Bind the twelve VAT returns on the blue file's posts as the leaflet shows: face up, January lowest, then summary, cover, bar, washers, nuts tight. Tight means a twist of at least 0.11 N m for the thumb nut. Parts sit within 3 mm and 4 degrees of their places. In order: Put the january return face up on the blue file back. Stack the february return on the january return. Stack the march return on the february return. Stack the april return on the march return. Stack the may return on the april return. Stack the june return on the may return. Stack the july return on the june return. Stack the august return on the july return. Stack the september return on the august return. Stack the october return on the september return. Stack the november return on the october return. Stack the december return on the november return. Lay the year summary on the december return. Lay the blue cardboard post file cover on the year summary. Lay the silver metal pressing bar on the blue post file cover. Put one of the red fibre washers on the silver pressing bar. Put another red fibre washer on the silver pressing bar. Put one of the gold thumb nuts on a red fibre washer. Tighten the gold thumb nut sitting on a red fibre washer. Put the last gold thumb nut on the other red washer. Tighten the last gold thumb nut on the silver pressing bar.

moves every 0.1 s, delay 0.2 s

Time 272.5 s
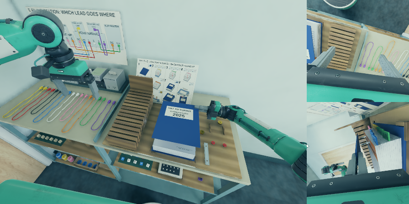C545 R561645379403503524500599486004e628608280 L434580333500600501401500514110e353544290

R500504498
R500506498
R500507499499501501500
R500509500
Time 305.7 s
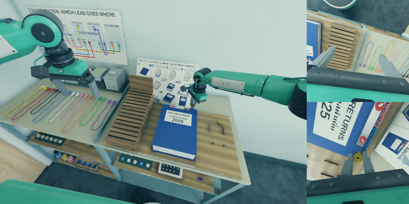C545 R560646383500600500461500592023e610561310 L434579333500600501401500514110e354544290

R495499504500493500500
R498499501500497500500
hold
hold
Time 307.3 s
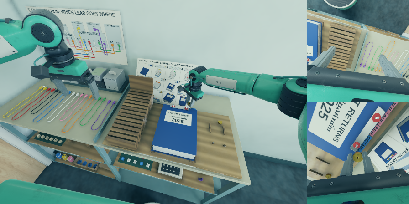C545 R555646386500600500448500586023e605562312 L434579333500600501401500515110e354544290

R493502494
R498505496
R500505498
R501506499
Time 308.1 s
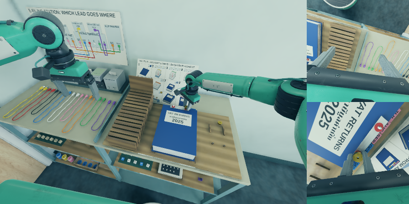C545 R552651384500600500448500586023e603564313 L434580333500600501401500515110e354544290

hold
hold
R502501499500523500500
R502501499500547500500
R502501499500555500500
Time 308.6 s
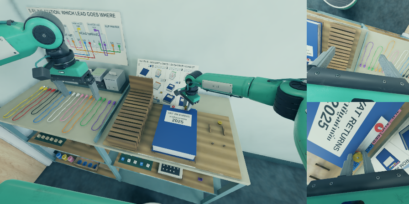C545 R552651384500600500448500586023e603564313 L434580333500600501401500514110e354544290

R502501498500555500500
R502501498500556500500e495497503
R501501498500556500500
R501501498500556500500
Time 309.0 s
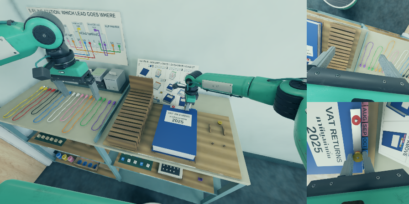C545 R552651384500600500521500598023e603564313 L434580333500600501401500514110e354544290

R501501498500556501500
R501500498500556501500
R501500498500555500500
R501500498500555500500e495495502 Le501501502
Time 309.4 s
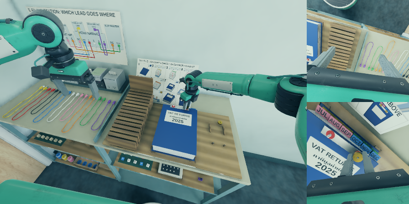C545 R551651384500600500587500550023e602561314 L434580333500600501401500515110e354544290

R501500498500556501500
R501500498500556500500
R501500498500555500500
R501500498500555501500
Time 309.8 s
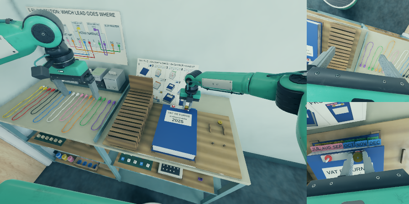C545 R552651384500600500595500469023e601559314 L434580333500600501401500515110e354544290

R501500498500555501500
R500500498500555501500e493495503
R500500498500555500500
R500500499500555500500
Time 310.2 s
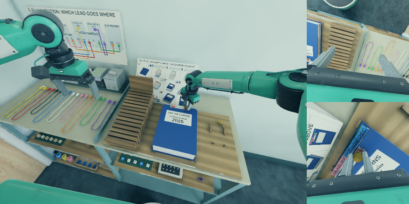C545 R552651384500600500540500408023e600557314 L434580333500600501401500514110e354544290

R500500499501551500500
R501500499501532500500
hold
R501500499500502500500
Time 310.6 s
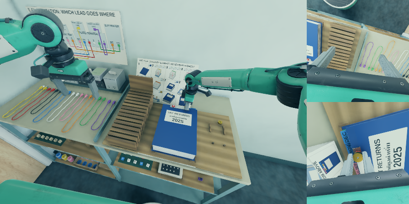C545 R552650384501600500461500408023e598553315 L434579333500600501401500515110e354544290

hold
hold
R500500499500499500510
R500500499500499500509
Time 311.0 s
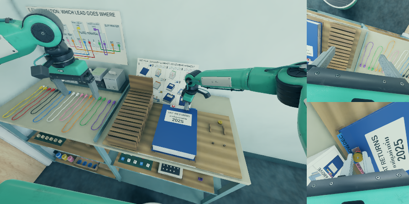C545 R552650384501600500452500412023e598553315 L434579333500600501401500514110e354544290

hold
hold
R501499499501499500500
R502500499501494500500
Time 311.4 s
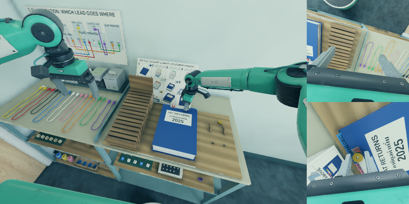C545 R552651384501600499452500412032e598553315 L434579333500600501401500515110e354544290

R502500499500486500500
R501500499500470500500
R500500499500454500500
R500500498500447500500
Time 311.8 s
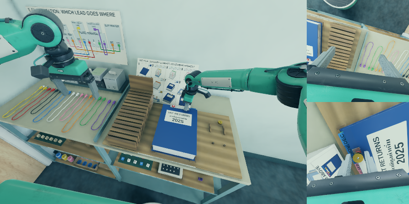C545 R552651384501600500462500408032e598554315 L434579333500600501401500515110e354544290

R502499499500446500500
R501499499500446500500
R501499498500446500500e499505501
R500499498500446500500
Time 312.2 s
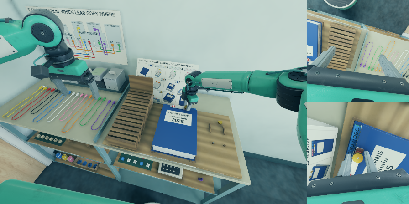C545 R552651384500600500535500406032e600557314 L434579333500600501401500515110e354544290

R500499499500446499500
R501500499500446499500
R501499499500446500500
R501499498500447500500
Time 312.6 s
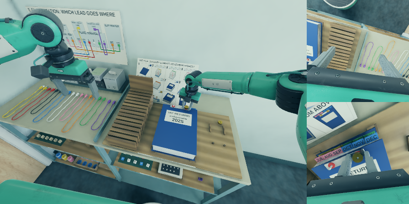C545 R552651384501600500592499461032e601559314 L434579333500600501401500515110e354544290

R501499499500447500500
R501499499500446500500
R501499499500446500500e499503500
R501499498500446500500
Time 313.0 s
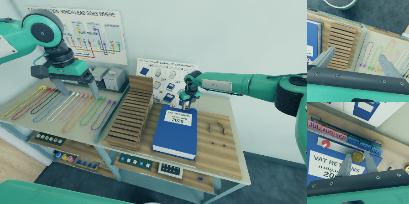C545 R552651384501600500591499541032e602561314 L434579333500600501401500514110e354544290

R501499498500446500500
R501500498500446500500
R500499500500446500500
R500499499500446500500
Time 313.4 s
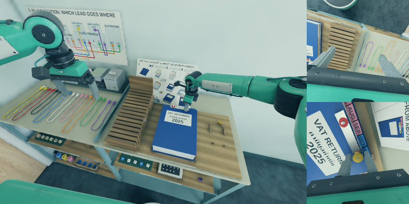C545 R552652384501600500532500595032e602563313 L434580333500600501401500515110e354544290

R500499499500446500500
R501499499500446500500
R501499498500446499500e498503501
R501499498500446499500
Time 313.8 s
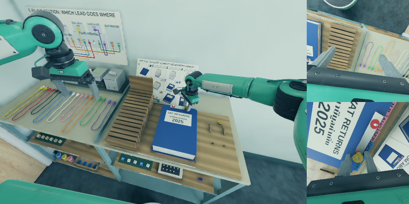C545 R552652384500600500453500588032e603565313 L434580333500600501401500515110e354544290

R501499499500446500500
R501499499500446500500e497503502
R501500499500450500500
R500499499500469500500
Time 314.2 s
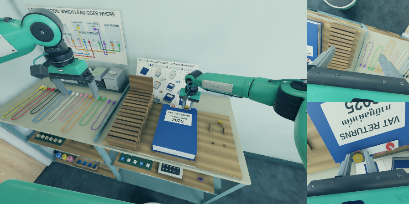C545 R552651384501600500403501526032e604565313 L434579333500600501401500515110e354544290

R501499499500489500500
hold
R501499498500500500468
hold
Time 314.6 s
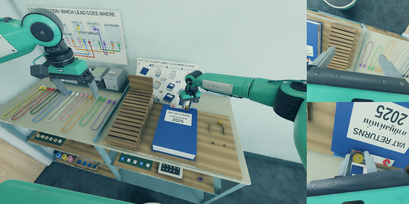C545 R552651384500600500403500478032e604565313 L434579333500600501401500515110e354544290

hold
R501499499
R501499499500504500500
R501499499500523500500
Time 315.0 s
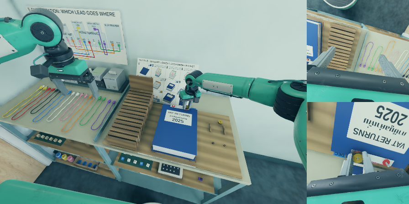C545 R552651384500600500403500477023e604565313 L434579333500600501401500514110e354544290

R501499499500542500500
R501499499500551500500
R501499499500553500500e496497501
R501499499501553500500
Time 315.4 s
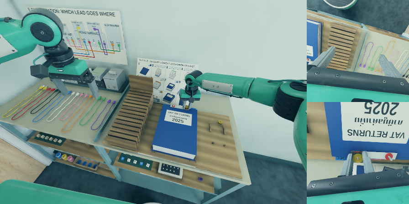C545 R552651384501600500401501510023e603565313 L434579333500600501401500515110e354544290

R501499499501552500500
R502499499500552501500
R502499499500553501500
R502499499501553500500e497497502
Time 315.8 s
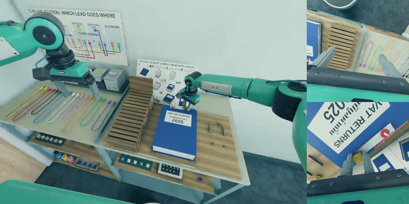C545 R552653384501600500438501579023e603566313 L434581333500600501401500515110e354545290

R502499499501553500500
R501499499501553500500
R501499499501553500500
R501499499501553500500
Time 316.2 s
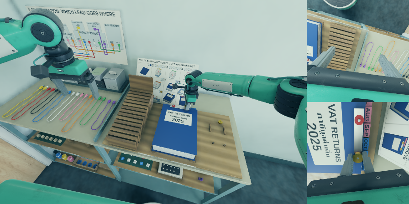C545 R552651384500600500514500599023e603562313 L434579333500600501401500515110e354544290

R502499499501553500500e496497502
R502499499501552500500
R502499498500552500500
R501499498500553500500
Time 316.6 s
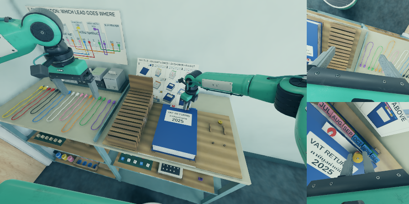C545 R552651384500600500581500559023e602562314 L434579333500600501401500514110e354544290

R501499498501553500500e496495502
R501498499501553500500
R501498499500553500500
R501498499500553501500
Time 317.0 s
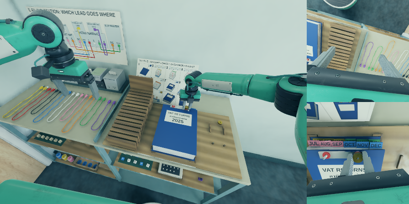C545 R552652384501600500599499483023e601560314 L434580333500600501401500515110e354544290

R501498499500553501500e495495502 Le502500502
R501498499500552500500
R501498499501552500500
R501498499501553500500
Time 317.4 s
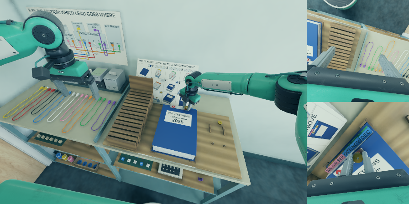C545 R552652384500600500556500417023e600558314 L434580333500600501401500514110e354544290

R501498499500553500500
R501498499500553500500
R501498499501549500500
R501498499501531500500
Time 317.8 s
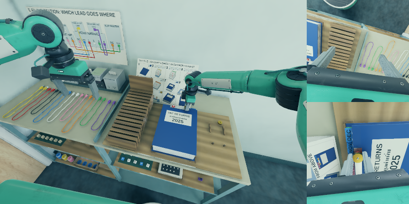C545 R552652384501600500481500402023e599556315 L434580333500600501401500515110e354544290

hold
hold
hold
R501498499500500500510
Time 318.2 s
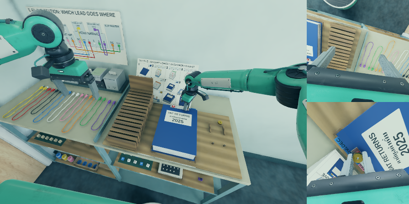C545 R552652383501600500438500422023e598554315 L434580333500600501401500515110e354544290

R501498499500500500509
hold
hold
R501500499501488500500
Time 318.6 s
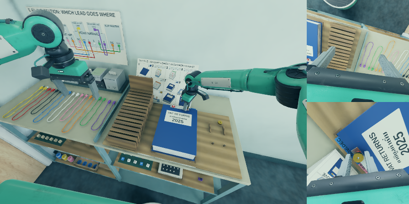C545 R552652384501600500438500422033e598554315 L434580333500600501401500515110e354544290

R501500499500466500500
R500499498500450500500
R501499498500445500500e502506499
R501499499500445500500
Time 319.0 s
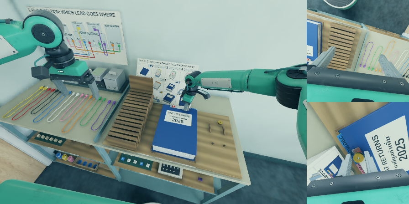C545 R552652384501600500458500409032e598555315 L434580333500600501401500515110e354544290

R501499499500445500500
R501499499500445500500
R501499498500445499500
R500499498500445499500
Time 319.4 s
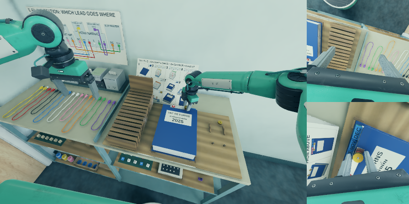C545 R552652384500600500539500408032e600557314 L434580333500600501401500515110e354544290

R500499499500445500500
R501500499500445500500e500505500
R501499499500445500500
R501499499500446500500
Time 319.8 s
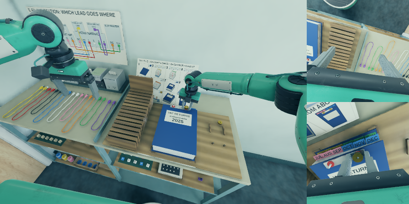C545 R552651384501600500595499467032e601560314 L434580333500600501401500515110e354544290

R501499499500445500500
R501499499500445500500
R501499498500445500500
R501500498500445500500e499503500
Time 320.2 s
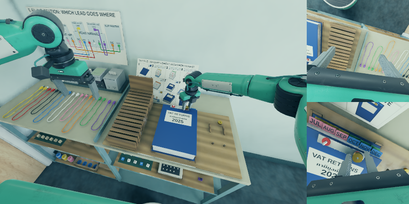C545 R552652384501600500588499548032e602562314 L434580333500600501401500515110e354544290

R500499499500445500500
R500499499500445500500
R501500498500445500500
R501499499500445500500
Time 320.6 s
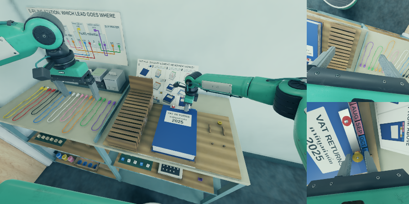C545 R552653384501600500523500597032e602564313 L434581333500600501401500515110e353544290

R501499499500445500500
R501499499500445500500
R500499498500445500500
R500498499500445499500
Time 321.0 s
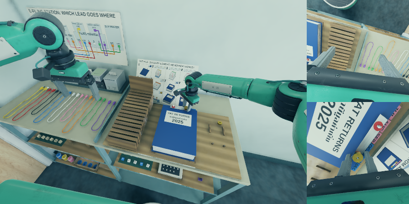C545 R552653384500600500443500582032e603566313 L434581333500600501401500514110e353544290

R501499499500445499500
R501499499500457500500e498501501
R501499498500479500500
hold
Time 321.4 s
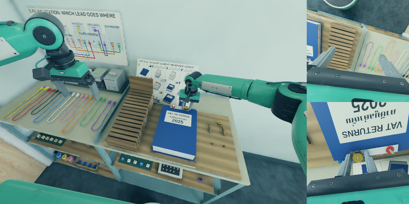C545 R552653384501600500401501513032e603567313 L434581333500600501401500515110e354544290

hold
R501500499500501500468
hold
hold
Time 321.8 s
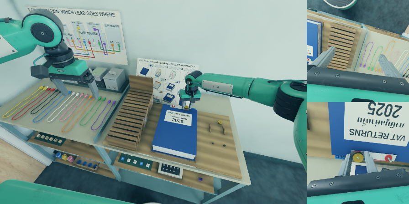C545 R552651384501600500400501495032e603565313 L434579333500600501401500515110e354544290

hold
R501500499500512500500
R501500499500534500500
R501500499500550501500
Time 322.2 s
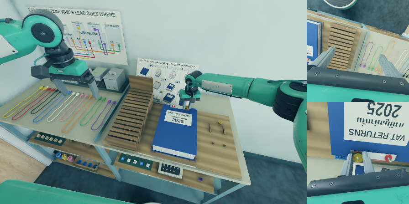C545 R552651384501600500400501498023e603565313 L434579333500600501401500515110e354544290

R501499499500555501500
R501499499501555500500
R501499499501555500500e497495501
R501499499500555501500
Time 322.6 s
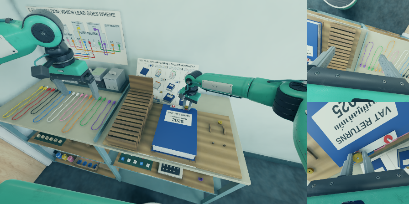C545 R552651384501600500424501565023e603565313 L434580333500600501401500514110e354544290

R502499499500555500500
R502499499501555500500
R502499499501555500500
R502499499500555500500
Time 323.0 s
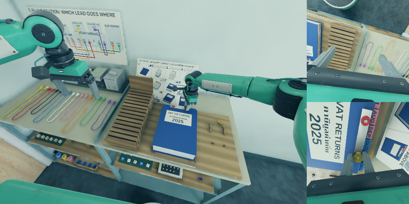C545 R552652384501600499498501600023e603564313 L434580333500600501401500514110e354544290

R501499499501555500500e496497502
R501499499501555500500
R501499499500555500500
R502499498500555500500
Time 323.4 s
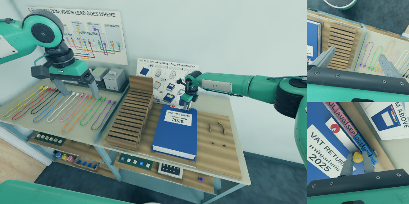C545 R552651384500600500572500569023e602562314 L434579333500600501401500515110e354544290

R501499498501555500500e497495502
R501499498500556500500
R501499498500556501500
R501499498500555500500
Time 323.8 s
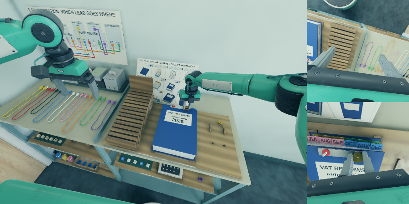C545 R552652384501600500600499493023e602561314 L434580333500600501401500515110e354544290

R501499499500555500500e494496502
R501499499501555501500
R501499499501555500500
R501499499500555500500
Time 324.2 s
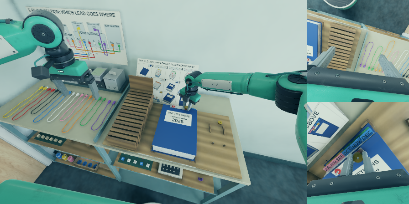C545 R552652384501600500561500421023e600559314 L434580333500600501401500514110e354544290

R501499499500555501500
R501499499501555501500e495495502
R501499499501555500500
R501499499500542500500
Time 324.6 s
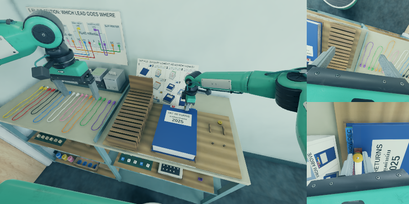C545 R552652384500600500482500402023e599557315 L434580333500600501401500514110e354544290

R501499499500520500500
R501499499500505500500
hold
hold
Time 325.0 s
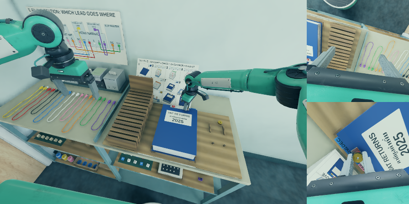C545 R552652384501600500438500422023e598554315 L434580333500600501401500515110e354544290

R501499499500500500510
R501499499500500500509
hold
hold
R500499498500488500500
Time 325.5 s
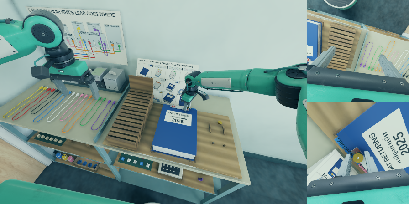C545 R552652384501600500438500422032e598554315 L434580333500600501401500515110e354544290

R500499498500465500500
R501499499500450500500
R502499499500446500500
R501499499500445500500
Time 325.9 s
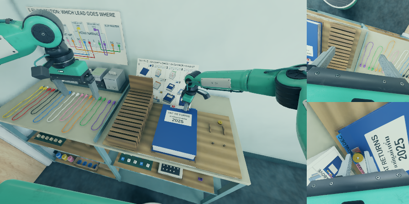C545 R552652384501600500458500409032e598555315 L434580333500600501401500515110e354544290

R501499498500445500500e499505501
R500499499501445500500
R500499499501445500500
R501499498500445500500
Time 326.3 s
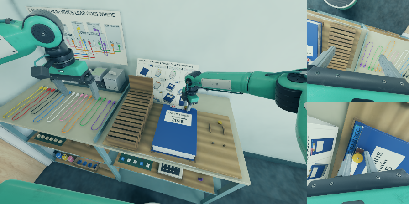C545 R552652384501600499539499408032e600557314 L434580333500600501401500514110e354544290

R501499499500445500500
R501499499500445499500
R501499499500445499500
R501499499500445500500
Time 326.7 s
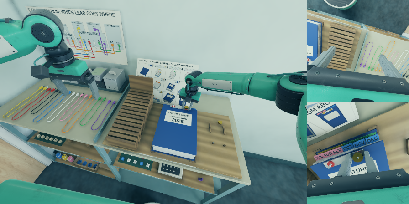C545 R552651384500600500594500467032e601560314 L434579333500600501401500515110e354544290

R501499498500445500500e500505500
R501499498500445500500
R501499499500445500500
R501500499500445500500
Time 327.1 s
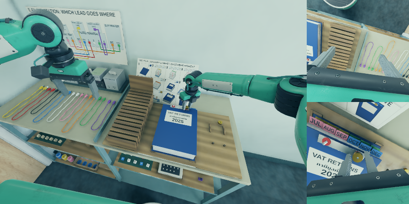C545 R552651384501600500588499548032e602562313 L434579333500600501401500515110e354544290

R500499499500445500500e497502501
R500499499500445500500
R500499499500445500500
R501500498500445500500
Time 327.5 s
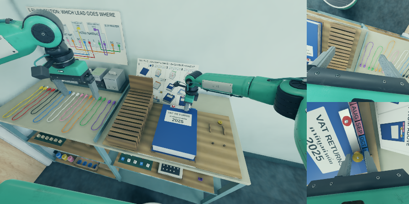C545 R552652384501600500523500597032e602564313 L434580333500600501401500514110e354544290

R501499499500445500500
R501499498500445500500
R501499498500445499500
R501499499500445499500
